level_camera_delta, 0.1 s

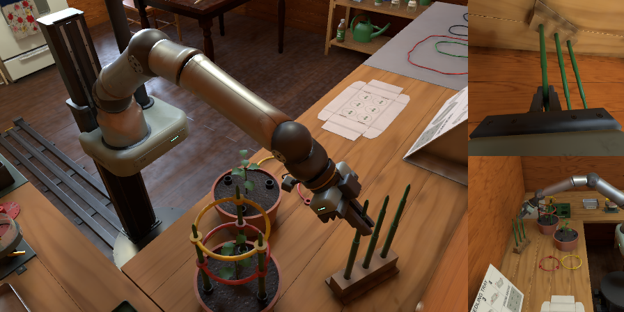R 214 573 427, 63 70 -33, 46 0 89, 10. Base. Camera 815, -5 66 75, 100 7 0

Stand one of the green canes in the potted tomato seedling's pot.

R497455502500501500490 B500500500
